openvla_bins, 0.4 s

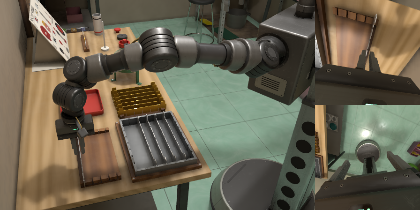R 337 -439 1467, 0 81 58, 68 -42 60, 110. L -254 146 1085, -1 81 58, -96 16 -23, 11. Camera 826, 0 -81 -58

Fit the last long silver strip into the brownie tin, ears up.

128 128 128 128 128 128 255 128 140 137 128 128 128 27
